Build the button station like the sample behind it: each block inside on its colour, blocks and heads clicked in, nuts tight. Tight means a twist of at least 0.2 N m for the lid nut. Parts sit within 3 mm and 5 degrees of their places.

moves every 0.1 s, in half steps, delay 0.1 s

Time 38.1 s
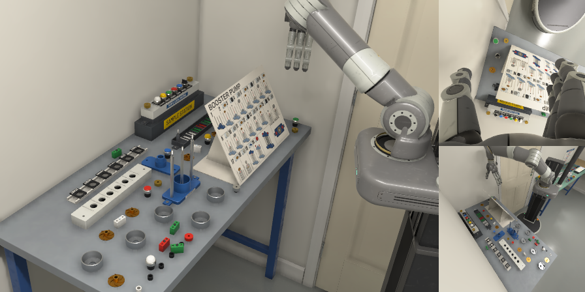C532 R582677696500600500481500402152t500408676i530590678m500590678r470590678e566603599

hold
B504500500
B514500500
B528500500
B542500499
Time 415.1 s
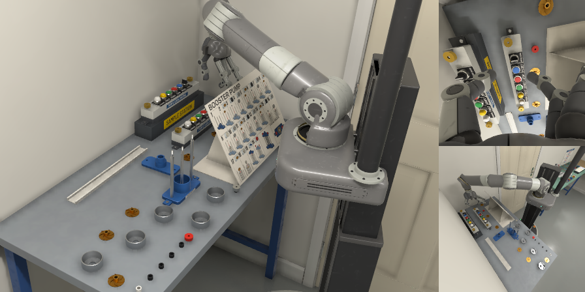C532 R507715721499600501573501431060t500457675i530625657m500541678r470622659e511625623

R496476465
R508490473
R510500482
hold
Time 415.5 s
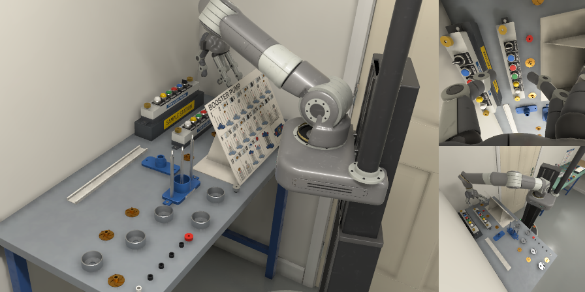C532 R506709713500600500573500431060t500457675i530625657m500541678r470622659e508619616

R500500500
hold
hold
hold
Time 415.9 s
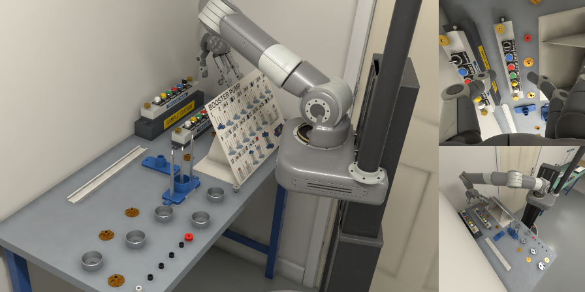C532 R506709712500600500573500431060t500457675i530625657m500541678r470622659e508619615

hold
hold
hold
hold
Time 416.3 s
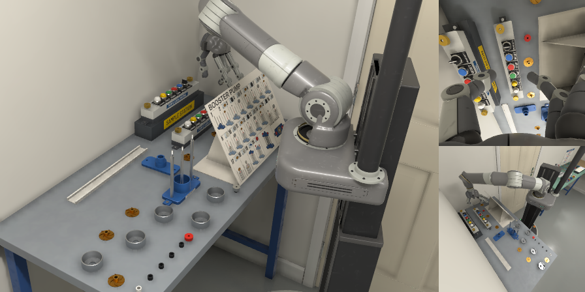C532 R506709712500600500573500431060t500457675i530625657m500541678r470622659e508619615

hold
hold
hold
hold
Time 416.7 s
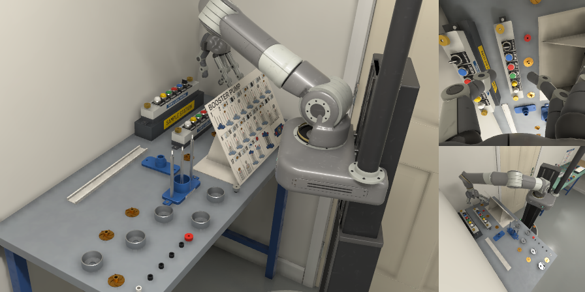C532 R506709712500600500573500431060t500457675i530625657m500541678r470622659e508619615

done
